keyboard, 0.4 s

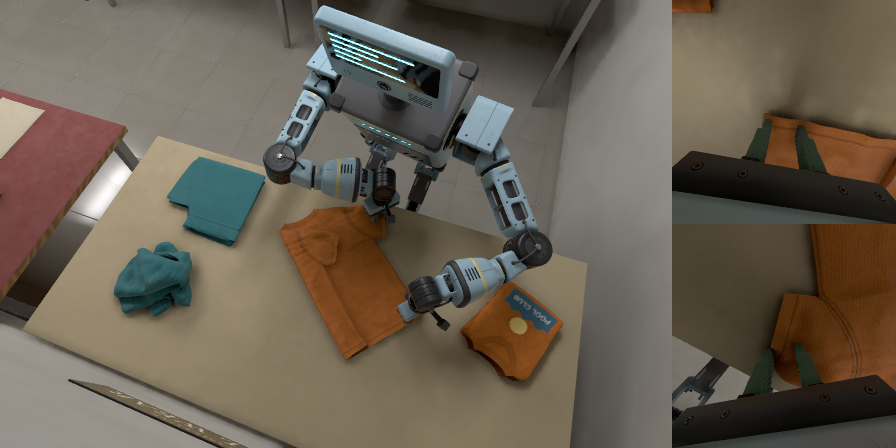R 112 1224 648, 0 100 -1, -88 -1 -47, 30. L 199 1224 314, 0 100 0, -88 0 -48, 32. Base. Camera 1239, -3 89 45, 100 3 0

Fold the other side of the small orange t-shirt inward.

R> a1 f3 s1 x4 L> f3 x5
